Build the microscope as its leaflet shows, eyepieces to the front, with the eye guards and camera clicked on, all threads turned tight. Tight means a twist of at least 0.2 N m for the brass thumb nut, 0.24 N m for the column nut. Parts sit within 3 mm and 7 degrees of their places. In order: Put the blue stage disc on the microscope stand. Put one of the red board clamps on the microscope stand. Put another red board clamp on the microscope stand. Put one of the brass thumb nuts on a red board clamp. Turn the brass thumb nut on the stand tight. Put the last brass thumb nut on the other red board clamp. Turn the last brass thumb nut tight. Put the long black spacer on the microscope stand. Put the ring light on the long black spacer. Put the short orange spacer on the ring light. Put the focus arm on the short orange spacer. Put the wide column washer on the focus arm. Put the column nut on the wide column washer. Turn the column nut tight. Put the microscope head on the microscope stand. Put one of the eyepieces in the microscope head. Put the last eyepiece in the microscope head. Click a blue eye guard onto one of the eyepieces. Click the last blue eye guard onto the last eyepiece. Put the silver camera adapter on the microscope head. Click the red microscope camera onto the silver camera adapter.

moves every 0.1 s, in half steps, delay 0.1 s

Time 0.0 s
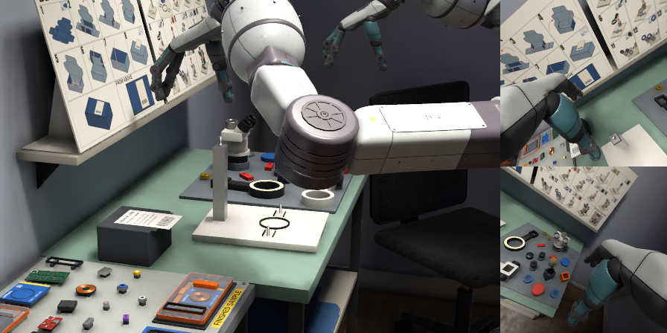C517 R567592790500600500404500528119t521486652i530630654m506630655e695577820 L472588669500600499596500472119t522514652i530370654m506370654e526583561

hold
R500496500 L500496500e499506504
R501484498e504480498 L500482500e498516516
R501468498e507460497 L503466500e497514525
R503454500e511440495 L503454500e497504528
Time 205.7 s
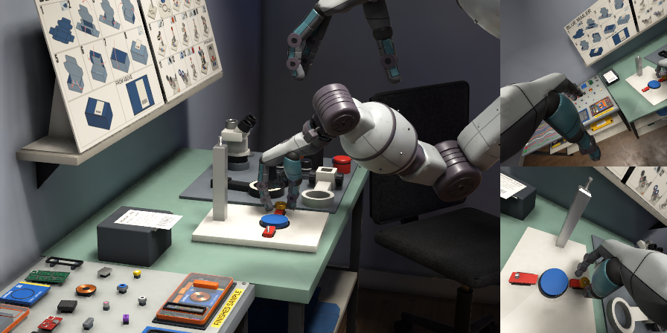C517 R517652683500600499418501557002t503543653i540575656m509555585e621647731 L538557567500600500598500478119t522514652i530370654m506370654e632552484

Rt510507499m500500501
Ri497497499
Rt509505499i497498499m500500501
Rt510505499i496499499
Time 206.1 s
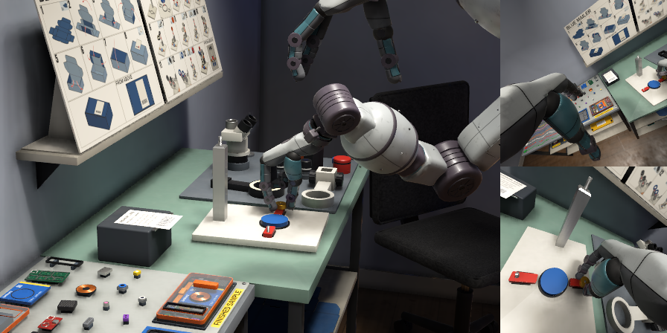C517 R517652683500600499418501557000t506544653i536570655m509555586e621647731 L538557567500600500598500478119t522514652i530370654m506370654e632552484

Rt512505499i495499499
Rt512505498i494499498
Rt510506498i493498499
Rt510507498i494497499m500500501
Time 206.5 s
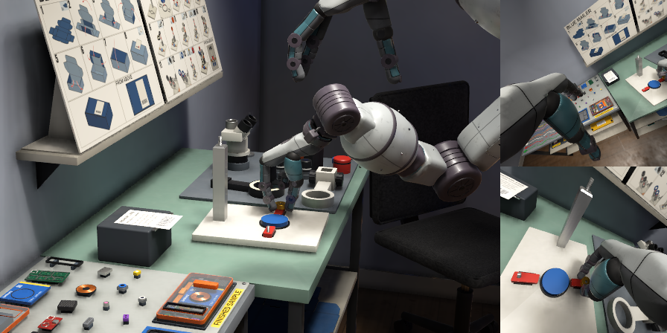C517 R517652682500600499418501557002t514542653i531573655m509555587e621647731 L538557567500600500598500479119t522514652i530370654m506370654e632552484

Ri495497499
Rt502497500i496504500
Rt500495500i498506500
Rt500493500i499506500
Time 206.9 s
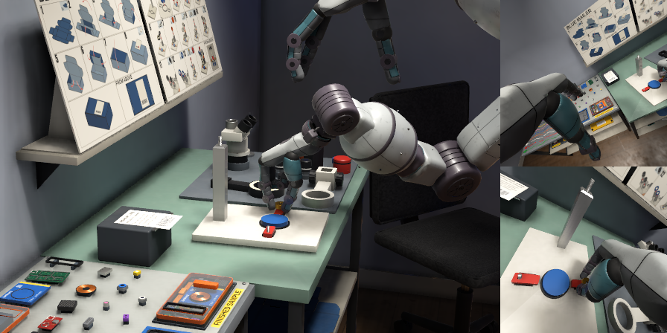C517 R516652682500600499418500557005t522541653i525578655m509555588e621647731 L537557567500600500598500478119t522514652i530370654m506370654e632552484

Rt496496500i502503500
Rt491500500i508500500
Rt485505500i513495500
Rt485508500i514492500
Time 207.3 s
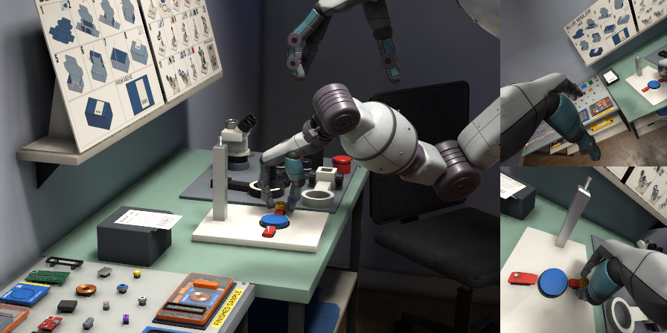C517 R517652683500600499418500557013t518536653i527583656m509555588e621647731 L538557567500600500598500478119t522514652i530370654m506370654e631552484

Rt491509500i508492500
Rt499509499i501492499
Rt506510499i496491498
Rt508510499i495491498
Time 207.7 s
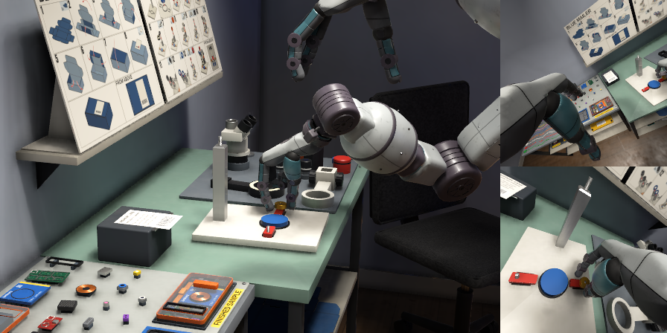C517 R517652683500600499418501557000t503544653i540573655m509555588e621647731 L538557567500600500598500478119t522514652i530370654m506370654e632552484

Rt509506500i497496499
Rt509505499i497498499
Rt510505499i496499499
Rt511505499i495499499
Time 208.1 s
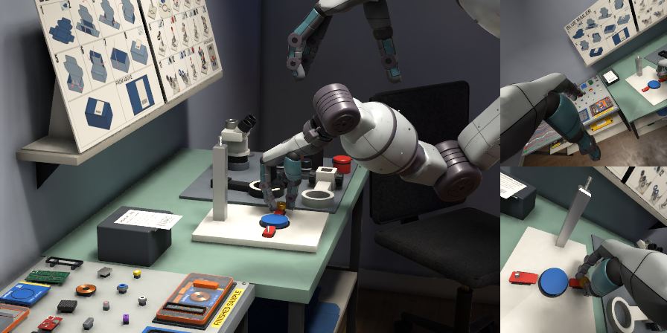C517 R517652683500600499418501557000t506544653i536570655m509555588e621647731 L538557567500600500598500478119t522514652i530370654m506370654e632552484

Rt512505499i494499499
Rt511506498i494499499
Rt510506497i494498498
Rt508506497i495497498
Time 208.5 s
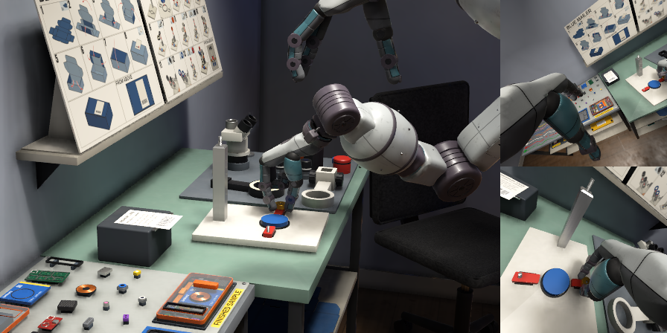C517 R517652682500600499418501557002t514542654i531573655m509555588e621647731 L538557567500600500598500479119t522514652i530370654m506370654e632552484

Rt505505498i496497499
Rt501503499i498498499
Rt499498500i498503500
Rt499493500i499507500
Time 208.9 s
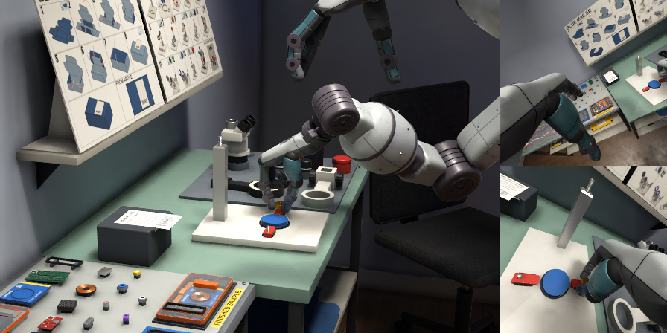C517 R516652682500600499417500556004t523542653i525577655m509555588e621647731 L537557567500600500598499478119t522514652i530370654m506370654e632552484

hold
hold
hold
hold
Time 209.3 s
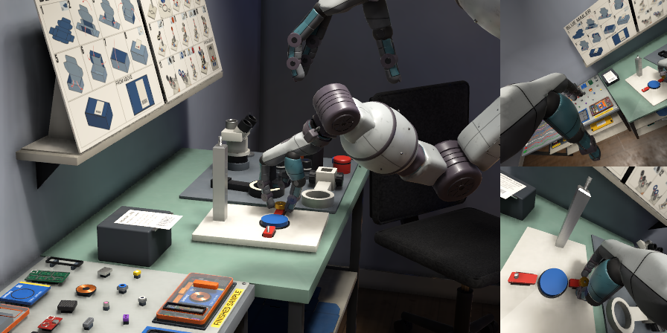C517 R517652683500600499418500557013t522535653i524583655m509555588e621647731 L538557567500600500598500478119t522514652i530370654m506370654e631552484

hold
Ri500499500m500500502
Rt499498501i499499500m499499505
hold
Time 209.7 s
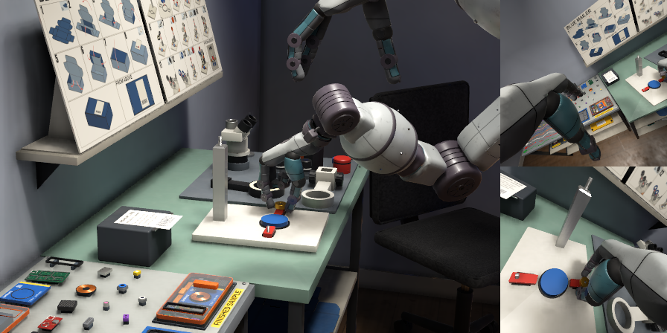C517 R517652683500600499418500557014t522535652i524584655m509555588e621647731 L538557567500600500598500478119t522514652i530370654m506370654e632552484

Rt500497501i499502500
Rt500498500m500500501
R500502500
hold
hold
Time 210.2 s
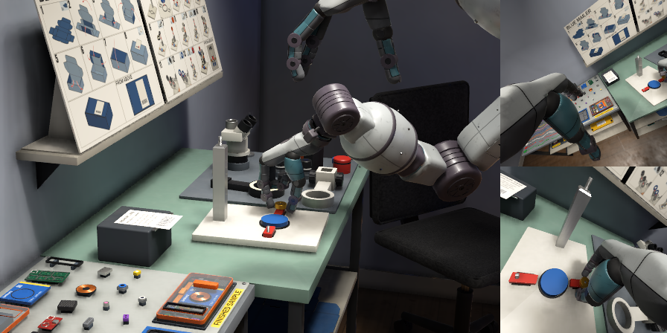C517 R517652683500600499418500557017t521532653i523585655m508554593e621647731 L538557567500600500598500478119t522514652i530370654m506370654e632552484

R500502500
hold
hold
R500502500
hold
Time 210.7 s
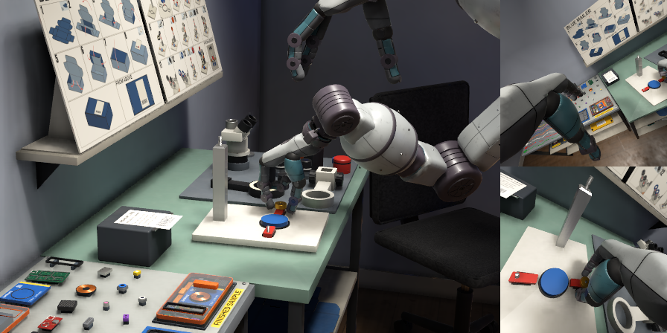C517 R517652683500600499418500557018t521531653i523585655m508554593e621647731 L538557567500600500598500478119t522514652i530370654m506370654e632552484

hold
R500502500
hold
hold
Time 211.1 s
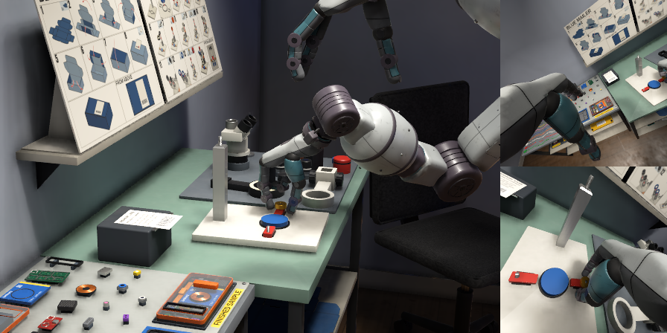C517 R517652683500600499418500557018t521531653i523585655m508554593e622647731 L538557567500600500598500478119t522514652i530370654m506370654e632552484

hold
R500502500
hold
hold
hold
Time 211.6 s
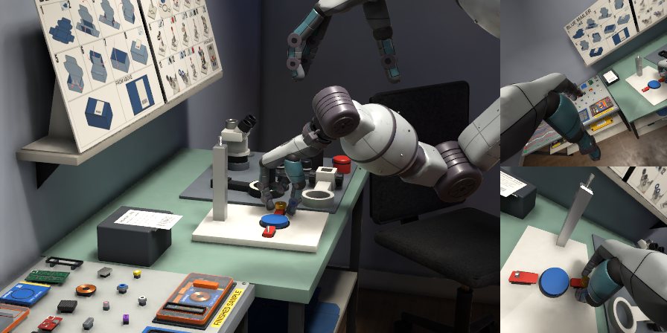C517 R517653683500600499418500557018t521531653i523585655m508554593e622648731 L538557567500600500598500478119t522514652i530370654m506370654e632552484

R500498500
R500496500
R500496500
R500496500
R500496500
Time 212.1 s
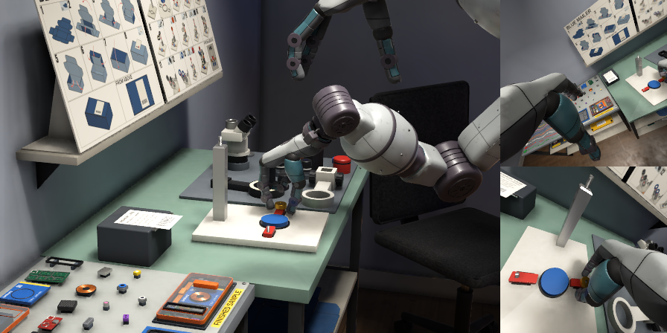C517 R517652683500600499418500557018t521531653i523585655m508554593e622647731 L538557567500600500598500478119t522514652i530370654m506370654e632552484

R500496500
hold
R500498500
hold
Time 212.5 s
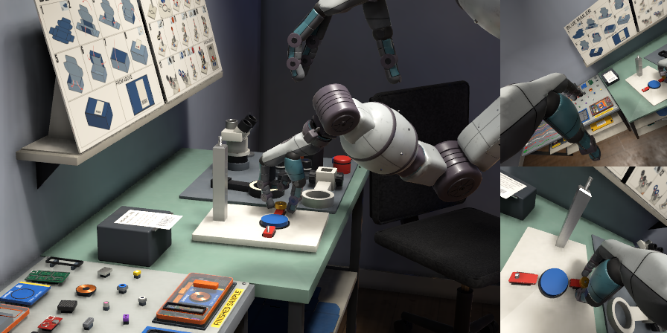C517 R517652683500600499418500557018t521531653i523585655m508554593e621647731 L538557567500600500598500478119t522514652i530370654m506370654e632552484

hold
Rt500503500i500497500
Rt500506500i500494500
Ri501493500
Rt500505500i501493500
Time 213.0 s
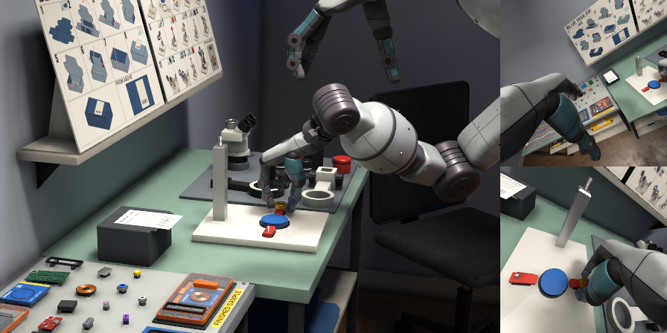C517 R517652683500600499418500557014t521534653i523582655m508554593e621647731 L538557567500600500598500478119t522514652i530370654m506370654e632552484

Rt500504500i500498499
Rt500504500i500499499
Rt500501500i501494499
Rt501505498i502489498m500500498
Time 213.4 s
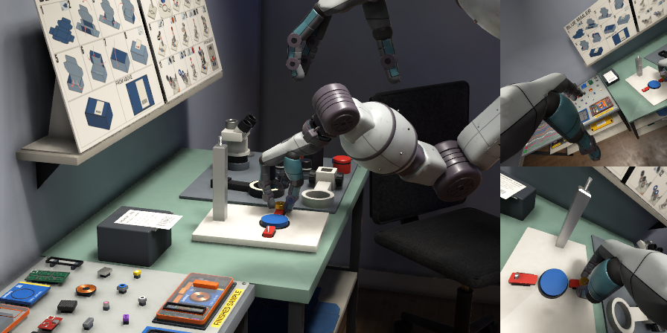C517 R517652683500600499418500557008t521539654i523581655m508554593e621647731 L537557567500600500598500478119t522514652i530370654m506370654e632552484

Rt501508497i502485497m500499496
Rt501509497i502485496
Rm500500496
R501500498m500500496
R500500500m500500496
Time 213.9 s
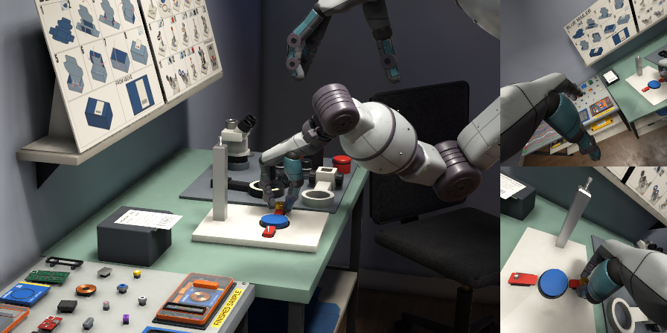C517 R517652683500600499418500557006t522539653i524578656m508554588e621647731 L537557567500600500598499478119t522514652i530370654m506370654e632552484

Rm500500496
hold
Rm500500496
hold
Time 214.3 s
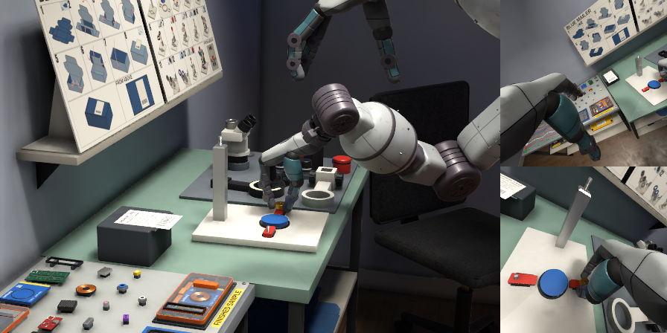C517 R516652683500600499418500557006t522539653i524578655m509554583e621647731 L537557567500600500598500478119t522514652i530370654m506370654e632552484

Rm500501497
hold
hold
R501500498500508500500m500501499
R500500500500520500500
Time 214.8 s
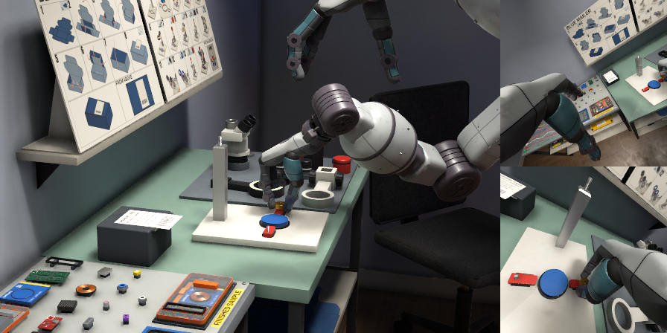C517 R516652683500600499418500557007t522539653i524578655m509555580e621647731 L537557567500600500598500478119t522514652i530370654m506370654e632552484

R500500500500528500500
R500500500500530500500
R500500500501530498500
R500500500501530498500
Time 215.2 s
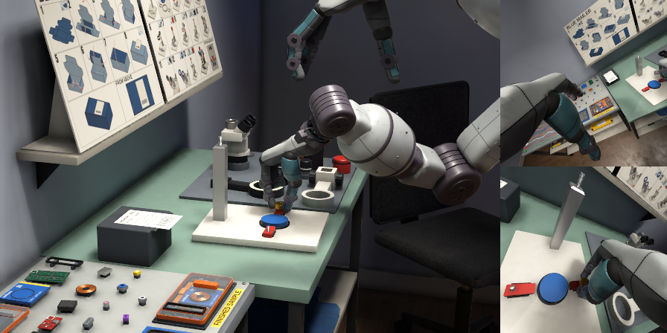C517 R516652683499600499428500570007t520539653i524577655m509556579e620648726 L537557567500600500598500478119t522514652i530370654m506370654e632552484

R500500500500498500500
hold
hold
hold
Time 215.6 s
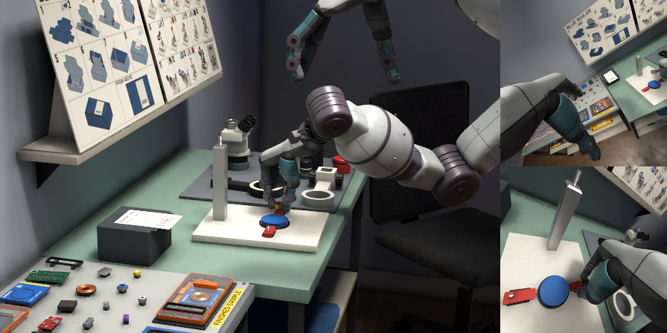C517 R516652683499600499431501573007t521538653i524576655m509556579e619648724 L537557567500600500598499478119t522514652i530370654m506370654e631552484

hold
R500500500t501509498i501491498
Rt501504499i501496499
Rt500499500i500501500
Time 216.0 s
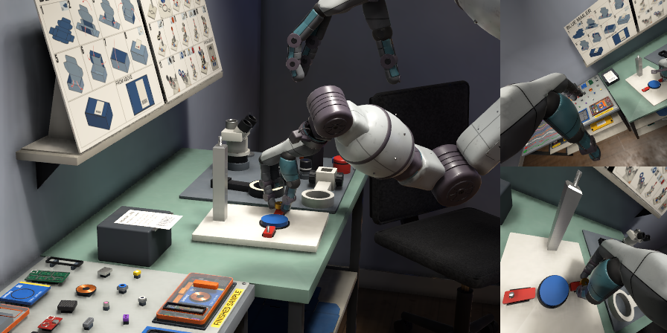C517 R516652683499600499431501573007t521538653i524576655m509556579e619648724 L537557567500600500598500478119t522514652i530370654m506370654e632552484

hold
Rt500499500
Rt500499500i500501500
Rt500498500i499502500
Rt500497500i499503500
Rt500498500
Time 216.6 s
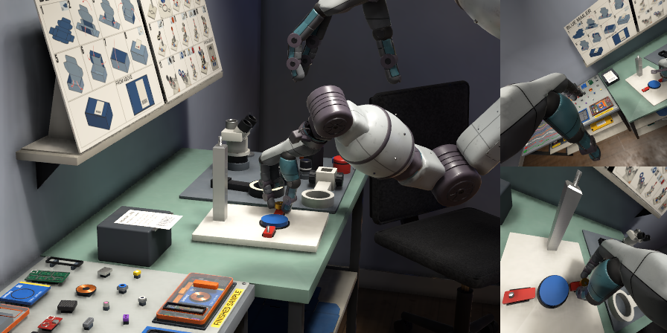C517 R516652683500600499431501573011t521536653i524579655m509556579e619648724 L538557567500600500598500478119t522514652i530370654m506370654e632552484

Rt501500500m500500502
Rt500501500m500498508
Rm500499505
Rm500499508
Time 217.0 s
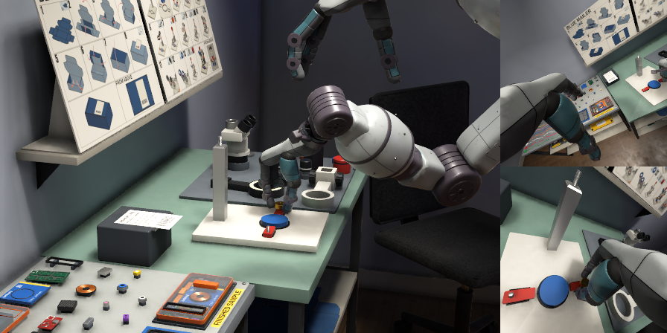C517 R516652683500600499431501573012t521535653i523581655m509554584e619648724 L538557567500600500598500478119t522514652i530370654m506370654e632552484

Rm500500506
Rm500500506
hold
Rm500500502
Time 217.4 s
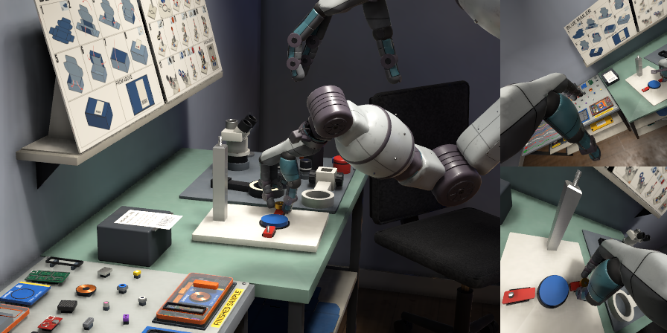C517 R516652683499600499431501573012t521535653i523581655m509554591e619648724 L538557567500600500598500478119t522514652i530370654m506370654e632552484

R501500498500498500500
R503500500500496500500
hold
hold
hold
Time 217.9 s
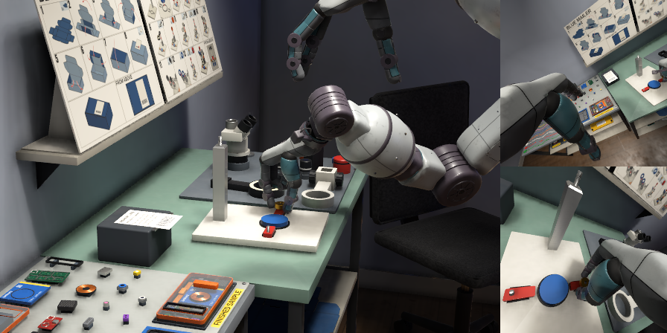C517 R516652683499600499430500571012t521535653i523581655m509554592e619648724 L538557567500600500598500478119t522514652i530370654m506370654e632552484

hold
R502500501
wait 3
Rt500502500i500495499
Rt500504500i501493499
Rt500504500i500498499
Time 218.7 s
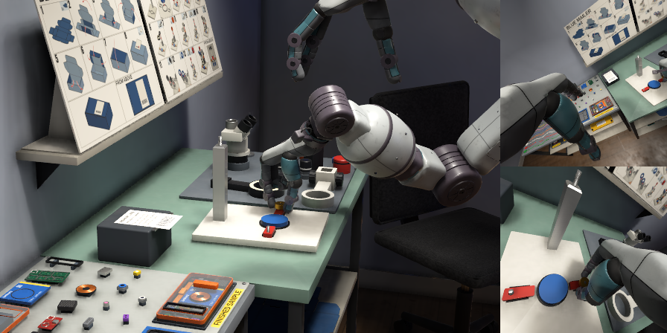C517 R516652683500600499430501571011t521535653i523581655m509554592e620648725 L538557567500600500598500478119t522514652i530370654m506370654e632552484

Rt500504500i500499500
Rt500502499i500495499
Rt500506498i501491498m500500497
Rt501509498i502487497m500499496
Rt501509498m500500496
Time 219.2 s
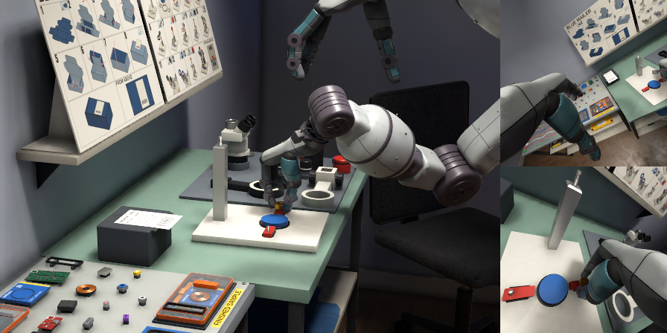C517 R516652683499600499430501571007t521538653i523579655m509554591e620648725 L537557567500600500598500478119t522514652i530370654m506370654e632552484

Rm500500496
Rm500500496
Rm500500496
R500500500m500500496
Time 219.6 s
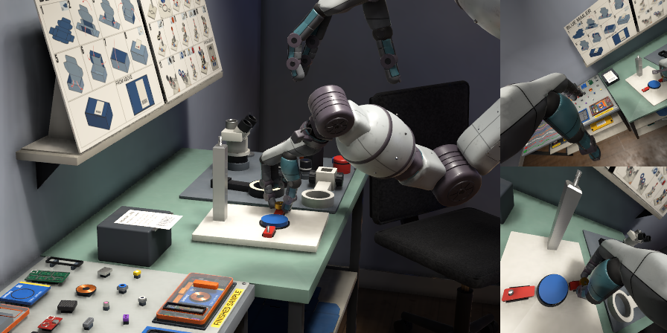C517 R516652683499600499430501571007t521539653i524578655m509554586e620648725 L537557567500600500598500478119t522514652i530370654m506370654e632552484

hold
Rm500500496
hold
hold
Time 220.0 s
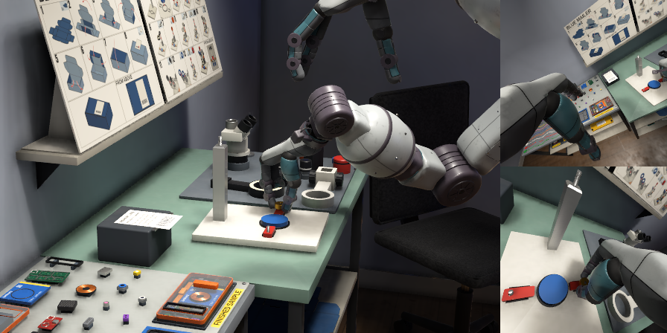C517 R516652683499600499430501571007t521538653i524578655m509554581e620648725 L538557567500600500598500478119t522514652i530370654m506370654e632552484

Rm500502499
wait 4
Rt501505498i501493498
Rt500501500i500499500
Rt500499500i500501500
hold
Rt500499500i500501500
Rt500499500
Rt500498500i500502500
hold
Rt500499500
Rm500499506
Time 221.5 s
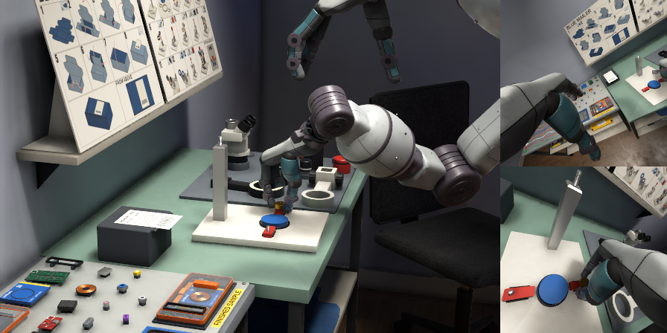C517 R516652683500600499430501571013t521535653i523582655m509556579e620648725 L538557567500600500598500478119t522514652i530370654m506370654e632552484

Rm500500507
Rm500500507
Rm500500503
Rm500500503
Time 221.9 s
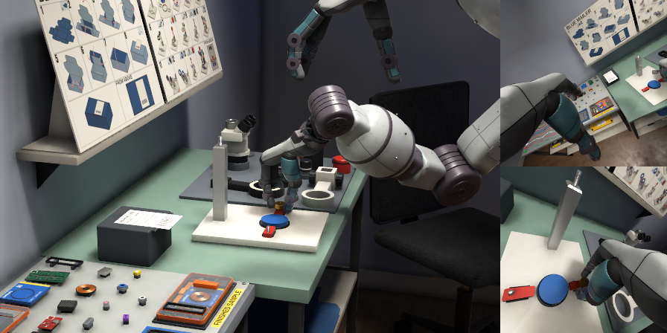C517 R516652683500600499430501571013t521535653i523582655m509555587e620648725 L538557567500600500598500478119t522514652i530370654m506370654e632552484

Rm500500503
R500500500500490500500
R500500500500466500500m500500503
R500500500500446500500
R502500501499438502500
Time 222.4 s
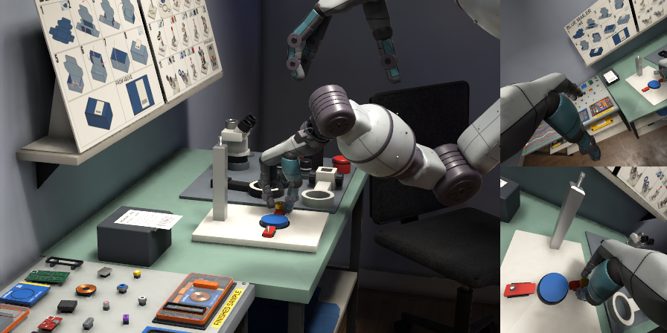C517 R516652683500600499423501564013t521535653i523582655m509555590e621648727 L537557567500600500598500478119t522514652i530370654m506370654e632552484

R502500501499438502500m500499502
R502500501499438502500
R499498502499440502500
R499498502497444500500
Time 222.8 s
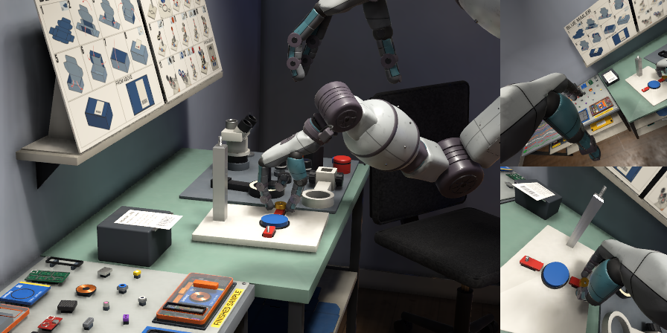C517 R517652683500600500404500526012t521535653i523582655m509554593e625647739 L538557567500600500598500478119t522514652i530370654m506370654e632552484

R499498502497446500500
R499500502497448500500
R499500502499450502500
R500500500499452502500
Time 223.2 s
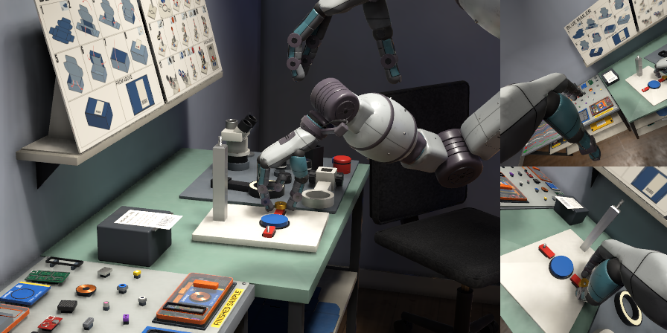C517 R516652683500600499401500488013t521534653i523582655m509554593e627644749 L538557567500600500598500478119t522514652i530370654m506370654e632552484

R500500500497452500500
R499500502497452500500
R499498502498452499500
R497500500500452500500
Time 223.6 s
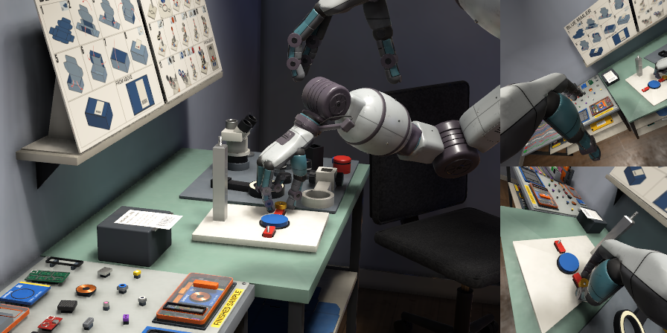C517 R517652683500600499410499456013t522534653i523582655m509554593e626640755 L538557567500600500598500478119t522514652i530370654m506370654e632552484

R497498500500452500500
R497500500497452500500i499499499
R498500499497450500500
R498502499500446500500t500503500
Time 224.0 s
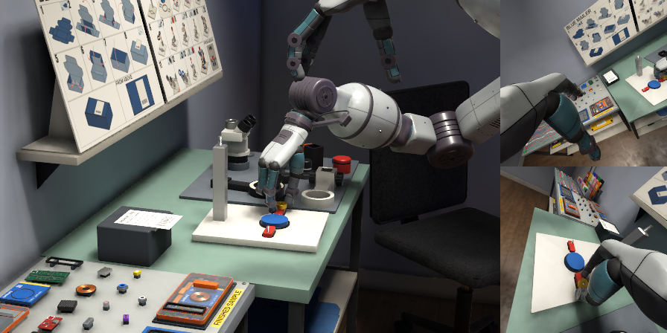C517 R516651683500600499430499429014t522533653i523582655m509554593e623635759 L538557567500600500598500478119t522514652i530370654m506370654e632552484

R500502497500442500500t499503500
R500500500500500500500t499503500
Ri500496499
Rt500503499
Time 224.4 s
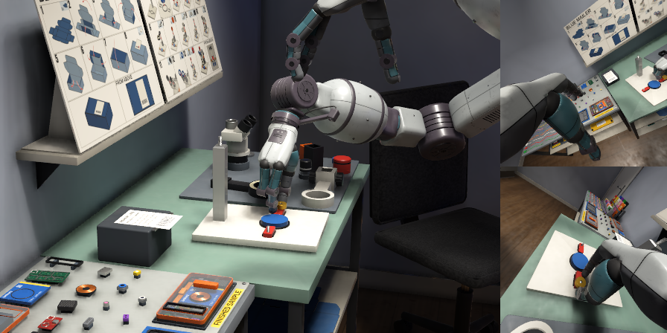C517 R515652684499600499450499413014t521533654i523583655m509554593e619631760 L537557567501600500598499478119t522514652i530370654m506370654e631552484

Rt501503499
Rt501503499
Rt501502499
R502500497500502500500t501498500i499502500
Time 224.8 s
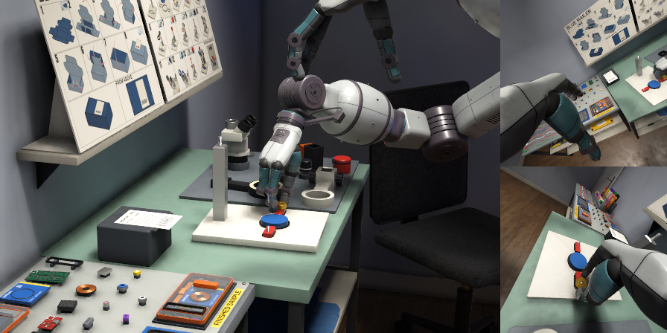C517 R516651684499600499443499418014t520534653i523582655m509554593e621632760 L537557567500600500598500478119t522514652i530370654m506370654e632552484

R502500497500506500500t501494500i499506500
R501500498500508500500t501491500i498510500
R500500500500508500500t501492500i499508500
R500500500500508500500t500496500i499504500
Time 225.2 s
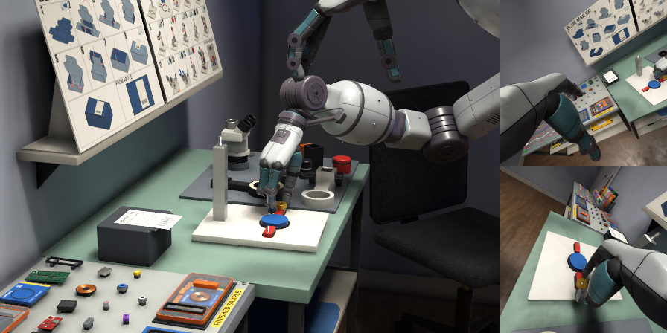C517 R516651684499600499441499419022t521528653i522588655m509554593e621632760 L538557567500600500598500478119t522514652i530370654m506370654e632552484

R500500500500510500500
R500500500500510500500i500499500
R500500500500508500500
R500500500500508500500
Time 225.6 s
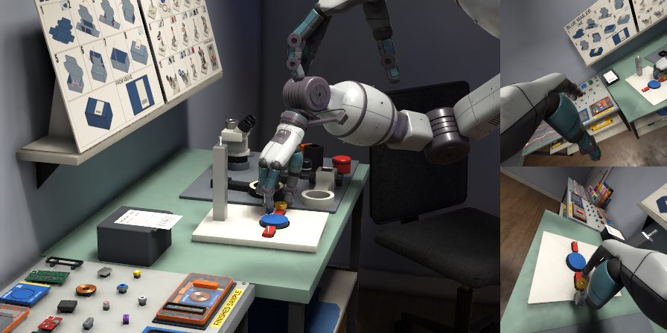C517 R516651684499600499436499423028t521524653i522592655m509554593e622633760 L538557567500600500598500478119t522514652i530370654m506370654e632552484

R500500500500506500500
R500500500
hold
hold
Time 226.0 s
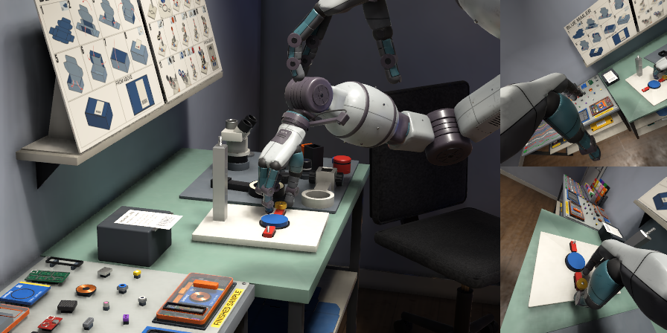C517 R516651684499600499433499426028t521524653i522591655m509554593e623634760 L538557567500600500598500478119t522514652i530370654m506370654e632552484

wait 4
R500500500500490500500
R501500498500470500500
R501500498500454500500
R501500498500446500500
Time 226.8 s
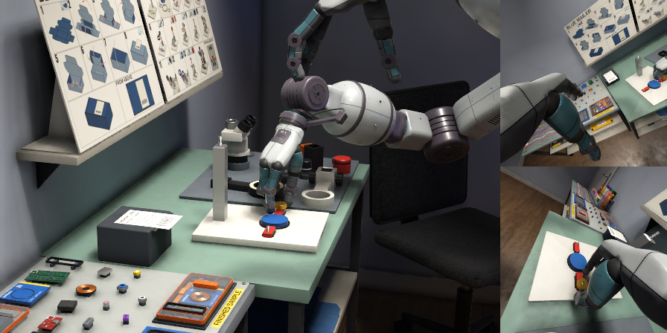C517 R516651684499600499443499418028t521524653i522591655m509554593e622633760 L538557567500600500598500478119t522514652i530370654m506370654e632552484

R500502500500444500500
R500500500500444500500i500501500
R501500498500444500500
R501500498501444498500
